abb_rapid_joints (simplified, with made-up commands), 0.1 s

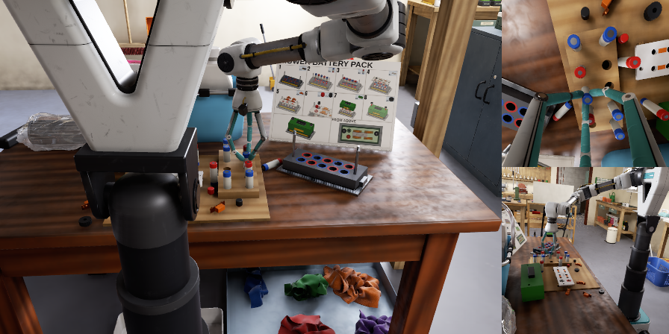R joints 67 30 -93 88 69 -75 7, 591 -116 71, 0 0 -100, 58 81 0, 14, tips 0 -10 198, 13 8 199, -13 8 199. Torso joints 480. Base. Camera -447 -154 596, 88 2 -47, 3 -100 0
MoveAbsJ [66.6,29.8,-93.0,87.8,69.5,-75.1,7.0], v10, fine, tool0;
g_MoveTo 14.3;
Set_thumb [0.0,-9.9,198.0];
Set_index [13.1,7.9,199.0];
Set_middle [-13.2,8.2,199.0];
Set_torso [479.6];
Set_base [0.0,0.0,0.0];

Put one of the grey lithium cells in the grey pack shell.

MoveAbsJ [67.2,30.2,-92.7,88.7,69.9,-75.9,7.2], v40, fine, tool0;
g_MoveTo 12.0;
Set_thumb [0.0,8.5,190.5];
Set_index [-12.4,-6.9,187.2];
Set_middle [12.4,-6.9,187.2];
